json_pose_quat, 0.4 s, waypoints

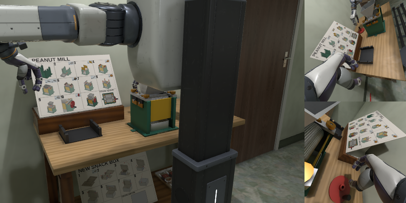R 608 -204 929, 11 6 -99, 35 93 10, 37, tips 15 21 125, 24 73 125, 7 73 125, -10 40 66, -22 39 59. L 407 390 1047, 0 0 -100, -57 82 0, 33, tips 15 -23 124, 24 -71 126, 6 -71 125, -10 -40 66, -21 -39 60. Base. Camera -587 494 1261, 81 -52 -28, -54 -84 1
{"right": {"position": [0.608, -0.204, 0.929], "rotation": [0.047, 0.181, 0.981, 0.041], "gripper": 0.037, "thumb": [0.015, 0.021, 0.125], "index": [0.024, 0.073, 0.125], "middle": [0.007, 0.073, 0.125], "ring": [-0.010, 0.040, 0.066], "little": [-0.022, 0.039, 0.059]}, "left": {"position": [0.407, 0.390, 1.047], "rotation": [0.002, -0.300, 0.954, 0.000], "gripper": 0.033, "thumb": [0.015, -0.023, 0.124], "index": [0.024, -0.071, 0.126], "middle": [0.006, -0.071, 0.125], "ring": [-0.010, -0.040, 0.066], "little": [-0.021, -0.039, 0.060]}, "base": [0.000, 0.000, 0.000]}

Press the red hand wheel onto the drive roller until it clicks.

{"right": {"position": [0.634, -0.228, 0.862], "rotation": [0.002, 0.215, 0.977, 0.000], "little": [-0.021, 0.039, 0.059]}, "left": {"position": [0.407, 0.389, 1.047], "index": [0.024, -0.071, 0.125]}}
